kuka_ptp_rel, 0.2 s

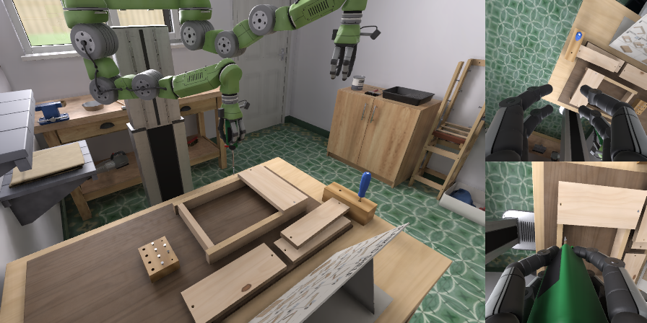R joints -47 0 85 21 45 -132 88, 419 149 268, 5 -2 -100, 99 12 5, 19, tips 20 -17 144, 18 18 146, -18 16 145, -18 -17 145. L joints 26 80 27 7 63 -152 152, 632 466 515, 0 0 -100, 42 -91 0, 42, tips 18 29 147, 18 -29 147, -18 -29 146, -18 28 146. Torso joints 832. Base. Camera 1180 -305 700, -71 47 -52, 56 83 -1

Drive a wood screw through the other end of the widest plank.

R: PTP_REL {A1 -3.46, A2 11.64, A3 -8.62, A4 -5.20, A5 -0.95, A6 2.60, A7 1.03}
R: GRIP(3.8)
L: PTP_REL {A1 -0.03, A2 -0.06, A3 0.16, A4 -0.08, A5 0.02, A6 -0.04, A7 0.06}
L: GRIP(41.8)
